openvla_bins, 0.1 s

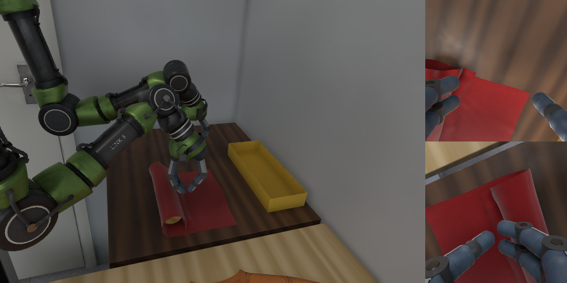R -67 118 768, -6 92 39, -100 -4 -6, 3, tips 0 -10 146, 12 10 147, -12 9 147. L -76 3 976, -15 88 45, 83 -13 54, 79, tips 0 49 146, 12 -47 147, -12 -47 147. Base. Camera 1379, 7 -87 -48

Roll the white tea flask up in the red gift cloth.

119 125 134 131 133 106 0 128 128 128 128 128 128 128 128 128 132 123 135 135 129 118 161 128 128 128 128 128 128 128 128 128 128 128 128
